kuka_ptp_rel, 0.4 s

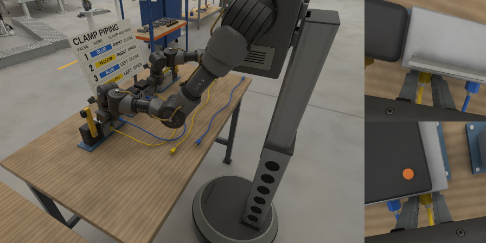R joints 34 -5 -27 61 -33 -81 61, 605 -50 906, 22 -1 -98, -3 -100 0, 21. L joints 27 5 9 71 -32 -84 21, 615 313 906, 22 0 -98, -3 -100 0, 21. Torso joints 939. Base. Camera -57 881 1572, 36 -70 -61, -89 -45 0

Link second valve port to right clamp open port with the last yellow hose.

R: PTP_REL {A1 -0.17, A2 -0.20, A3 0.63, A4 0.58, A5 -0.37, A6 -0.80, A7 -0.11}
R: GRIP(33.0)
L: PTP_REL {A1 0.01, A2 -0.30, A3 0.50, A4 0.58, A5 -0.25, A6 -0.83, A7 -0.14}
L: GRIP(33.0)
SET_base({forward -0.5, left 0.0, turn_left 0.03})
